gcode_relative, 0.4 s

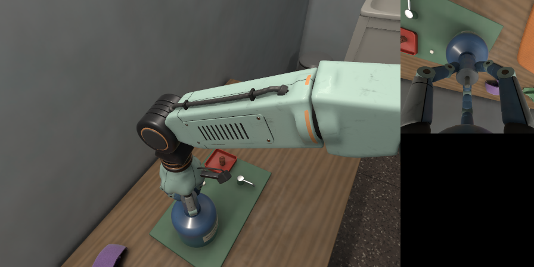R 559 -94 175, 0 0 -100, 47 88 1, 31, tips 0 -24 146, 21 12 146, -20 12 145. Camera 397 159 706, 26 -63 -73, -96 -26 -12

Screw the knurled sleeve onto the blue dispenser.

G91 G1 X0.4 Y0.5 Z-0.4 A0.1 B0.1 C-44.3 S16.5
